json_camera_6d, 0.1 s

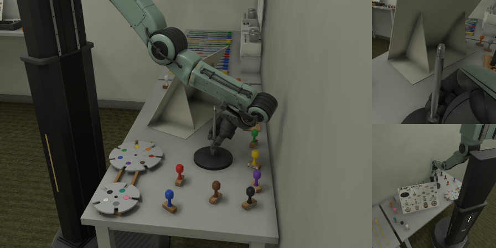R 99 58 1263, -49 75 43, 5 -48 88, 29, tips 19 32 148, 31 80 150, 8 80 149, -13 49 80. Base. Camera 728, 0 -88 -47
{"arm": {"position": [0.099, 0.058, 1.263], "rotation": [-0.868, -0.456, -0.199, 0.048, -0.475, 0.878], "gripper": 0.029, "thumb": [0.019, 0.032, 0.148], "index": [0.031, 0.080, 0.150], "middle": [0.008, 0.080, 0.149], "ring": [-0.013, 0.049, 0.080]}, "base": [0.000, 0.000, 0.000]}

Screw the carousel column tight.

{"arm": {"position": [0.099, 0.058, 1.263], "rotation": [-0.867, -0.457, -0.198, 0.050, -0.474, 0.879], "gripper": 0.023, "thumb": [0.020, 0.036, 0.148], "index": [0.031, 0.074, 0.149], "middle": [0.008, 0.077, 0.149], "ring": [-0.013, 0.049, 0.079]}, "base": [0.000, 0.000, 0.000]}
